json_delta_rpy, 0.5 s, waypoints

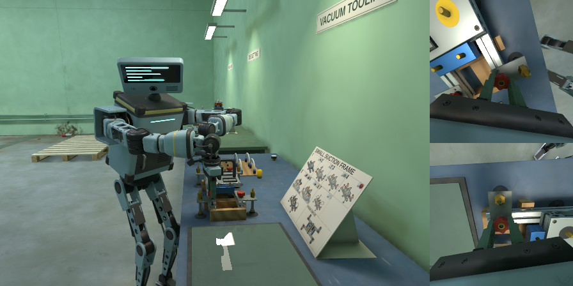R 643 -180 100, -1 -1 -100, -81 58 0, 28. L 401 73 100, 0 0 -100, -100 -10 0, 28. Base. Camera 1322 -985 529, -62 76 -20, 77 63 -1

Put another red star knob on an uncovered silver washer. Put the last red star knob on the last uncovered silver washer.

{"right": {"position": {"x": 0.4, "y": 0.8, "z": -0.1}, "rotation": {"roll": 0.6, "pitch": -0.8, "yaw": -64.4}, "grip": 0.00}, "left": {"position": {"x": 0.0, "y": -0.1, "z": 0.0}, "rotation": {"roll": 0.3, "pitch": 0.6, "yaw": -57.8}, "grip": 0.00}, "base": {"forward": -0.2, "left": 0.2, "turn_left": 0.0}}
